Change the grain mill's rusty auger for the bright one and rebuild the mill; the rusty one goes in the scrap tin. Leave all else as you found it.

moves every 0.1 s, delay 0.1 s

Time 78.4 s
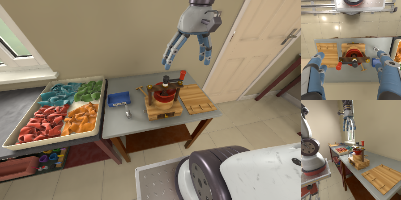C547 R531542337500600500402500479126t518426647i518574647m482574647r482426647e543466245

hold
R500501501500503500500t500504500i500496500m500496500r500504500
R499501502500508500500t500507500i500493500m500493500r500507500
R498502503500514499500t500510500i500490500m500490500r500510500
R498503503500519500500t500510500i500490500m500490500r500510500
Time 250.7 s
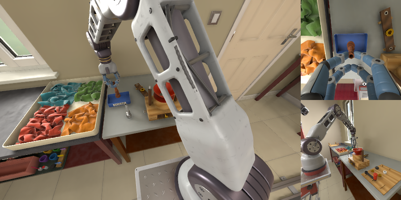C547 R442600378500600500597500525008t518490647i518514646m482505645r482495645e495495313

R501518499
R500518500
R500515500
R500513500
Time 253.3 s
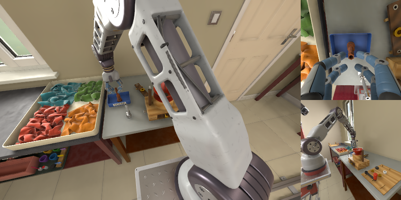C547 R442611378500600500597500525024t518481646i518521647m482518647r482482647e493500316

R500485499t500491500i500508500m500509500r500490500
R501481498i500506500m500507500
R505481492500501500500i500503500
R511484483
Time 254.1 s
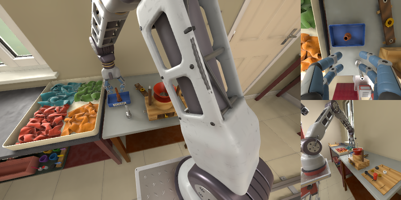C547 R449601367500600500597500523041t518471646i518529647m482528647r482472647e500488306

R528502456
R526503461500501500500
R520503470
R514502478499501499500
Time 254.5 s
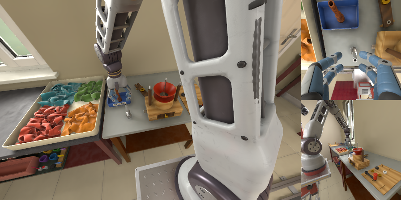C547 R460602349499600501598500521041t518471646i518529647m482528647r482472647e508479294

R508501487
R504500493
hold
hold
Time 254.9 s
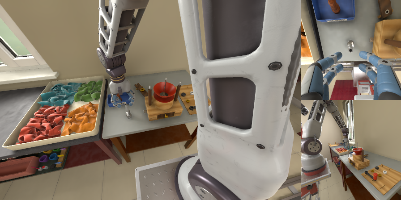C547 R464602342500600500598500520041t518471646i518529647m482528647r482472647e511477290

R500500500
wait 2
R500503500t500503500i500496500m500497500r500504500
R500506501500499500500t500504500i500495500m500495500r500505500
R500511501500498500500t500504500i500495500m500495500r500505500
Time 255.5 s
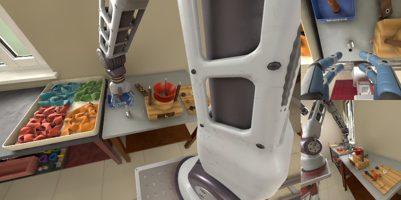C547 R465603342500600500598500521038t518473646i518527647m482527647r482473647e511477291

R500515501500498500500t500504500i500495500m500495500r500505500
R500518500t500504500i500495500m500495500r500505500
R500517500t500504500i500495500m500495500r500505500
R500513500t500504500i500495500m500495500r500505500
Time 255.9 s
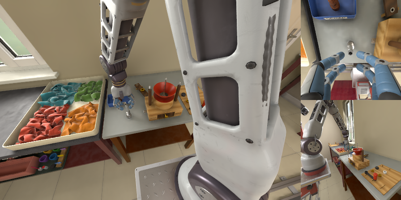C547 R464610343500600500597500523026t518479646i518520647m482520647r482480647e507479294

R500508500t500504500i500495500m500495500r500505500
Rt500504500i500495500m500495500r500505500
R500501500t500504500i500495500m500495500r500505500
Rt500504501i500495500m500495500r500505500
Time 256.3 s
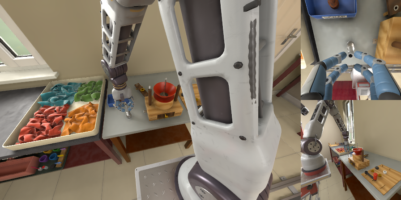C547 R464612343500600500597500523016t518483646i518515647m482515647r482485647e506480296

Rt500504501i500495500m500495500r500505500
Rt501505500i500499500m500495500r500505500
Rt501500500m500495500r500506500
Rm500495500r500506500
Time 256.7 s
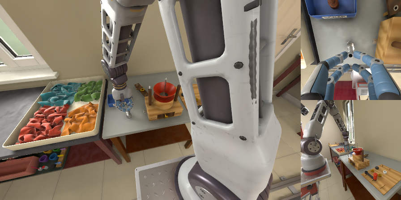C547 R464612343500600500597500523011t518487647i518514647m482510647r482491647e506480295

Rt500503499i500496499m500499499r500502499
Rt500510496i500488495m500491495r500509495
Rt500516493i500480491m500483490r500516490
Rt500518492i500475488m500479489r500521488
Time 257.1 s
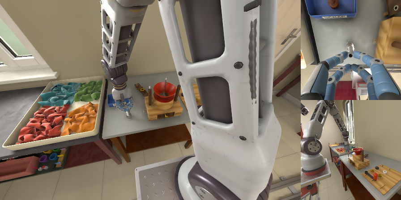C547 R464612343500600500597500523009t519487647i518513647m482507646r482495646e506480296

Rm500480489
R500499500r500519489
R500497500
R500494500
R500490500
R500486500
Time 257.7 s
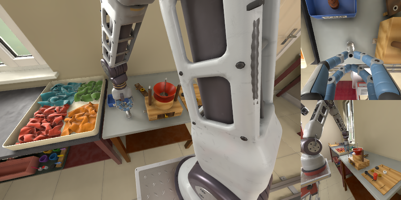C547 R465611342500600500597500523008t519488647i518512647m482506645r482495645e507480295

R501478501
R503472501
R504466501
R505461502
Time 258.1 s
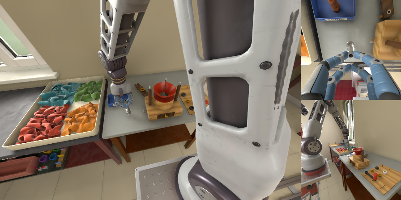C547 R465601343500600500597500523008t519488647i518512647m482506645r482495645e513476289

R508455503
R512452504500499500500
R516451505
R519451506
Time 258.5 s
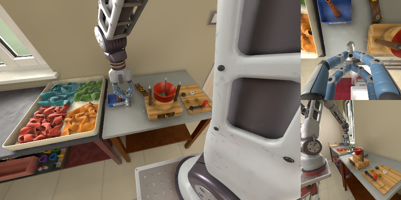C547 R469583344500600500597500524008t519488647i518512647m482506645r482495645e522471281

R524453508
R528455508
R533459510
R537462511
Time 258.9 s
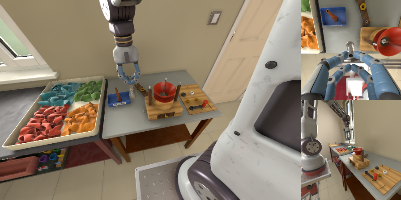C547 R478565346500600500597500524008t519488647i518512647m482506645r482495645e529468275

R540467512
R542470512
R543475512
R543479512
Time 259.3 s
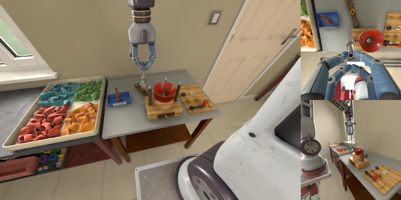C547 R495551351500600500597500524008t519488647i518512647m482506645r482495645e536467269

R540483511
R536487510
R531492509
R525496508
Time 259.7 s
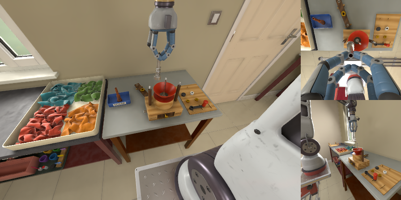C547 R512544355500600500597500524008t519488647i518512647m482506645r482495645e539466266

R518499505
R513500503
R508501502
R505501502
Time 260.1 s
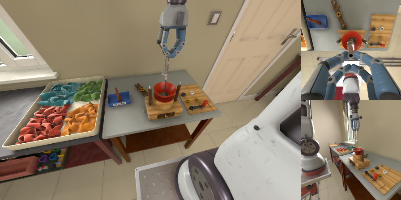C547 R520543358500600500597500524008t519488647i518512647m482506645r482495645e540466267

R502501501500499500500
R501501500
hold
hold
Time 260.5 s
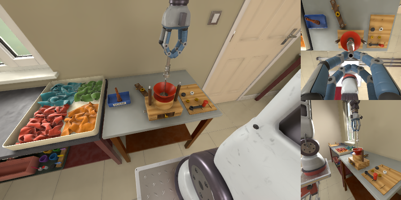C547 R522543358500600500597500525008t519488647i518512647m482506645r482495645e540466267

hold
hold
R500500500
R500501500
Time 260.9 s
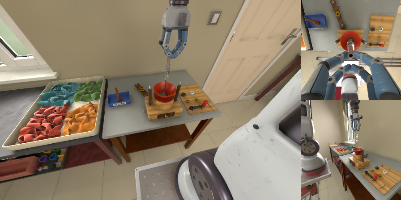C547 R522544358500600500597500525008t519488647i518512647m482506645r482495645e540466267

R499502500i501476488
R499503499
R499505499i501476488
R500506499500501500500i501476488
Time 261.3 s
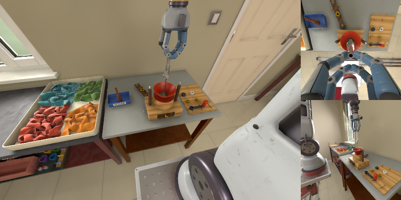C547 R521545358500600500597500525008t519488647i518512647m482506645r482495645e540466267

R500507499i501476488
R500507499i501476488
R500507500i501476488
R500506500i501476488
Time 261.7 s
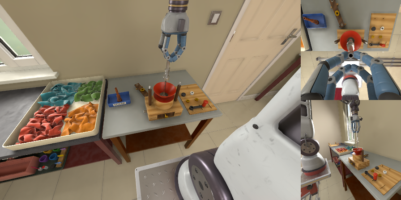C547 R521548357500600500597500524008t519488647i518512647m482506645r482495645e540467267

R500505500i501476488
R499503500i501476488
R499502500i501476488
Ri502476488
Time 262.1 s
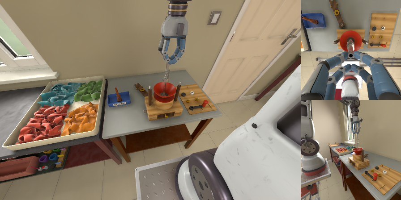C547 R521550358500600500597500524008t519488647i518512647m482506645r482495645e539467268

Ri502476488
R501500500i502476488
Ri502476488
Ri502476488
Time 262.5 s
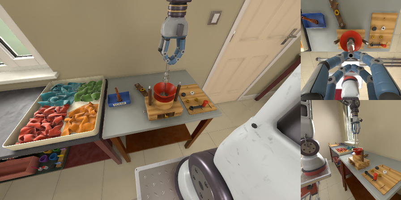C547 R521550358500600500597500524008t519488647i518512647m482506645r482495645e539467268

Ri502476488
R499500500i502476488
R499504500i502476488
R500509499i502476488
R500516499i502476488
R500524499t499516492i502476488
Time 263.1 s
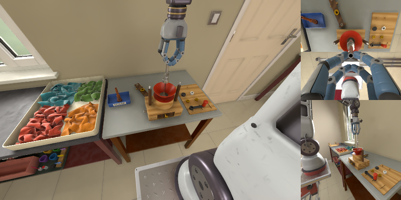C547 R521552357500600500597500524008t519488647i518512646m482506645r482495645e539467268

R500535500i502477488
R500534499i502477489
R500535499i502477489
R500534499i502477489
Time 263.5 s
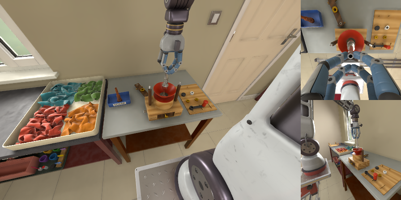C547 R521564358500600500597500524008t518488647i518512646m482506645r482495645e539467272

R500528500i502476488
R499522499i502476488
R499515499i502476488
R499511499i502476488
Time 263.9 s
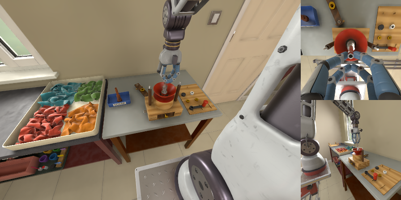C547 R521577358500600500597500523008t518489646i518512646m482506645r482495645e537468278

R500508499i501476488
R500507499i501476488
Ri501476488
Ri501476488
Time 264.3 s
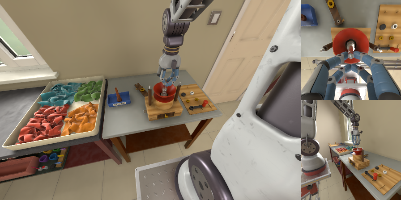C547 R521581358500600500597500523008t518489646i518512646m482506645r482495645e537469279

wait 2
R499501499
R499502499
R499503499
R500503499
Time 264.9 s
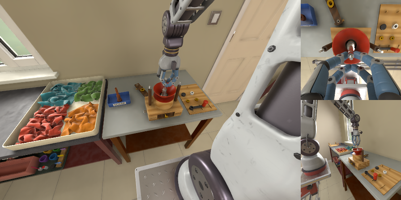C547 R521581358500600500597500523008t518489646i518512646m482506645r482495645e537469280

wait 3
R499501499t500508496i500487495m500490495r500510495
Rt500501500i500499500m500499500r500501500
Rt500499500i500501500m500501500r500499500
Rt500499500
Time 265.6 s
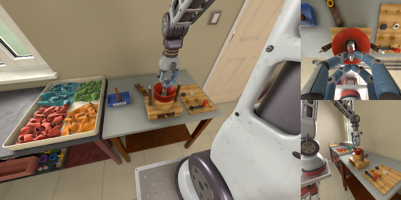C547 R521582358500600500597500524012t518487647i518515647m482508646r482493646e537469280

Rt500499500m500500499r500500499
Rt500499500i500500499m500501500r500499500
Rt500495500i500503500m500505500r500495500
R500498500t500493500i500506500m500509501r500490501
R500495500t500495500i500506500m500509501r500490501
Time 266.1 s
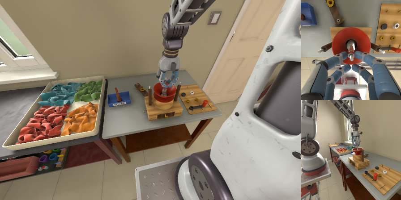C547 R521583357500600500597500524017t518484647i518517647m482510645r482491646e537469280

R500491500i500503500m500507501r500492501
R500486500i500499500
R500481500
R500482500
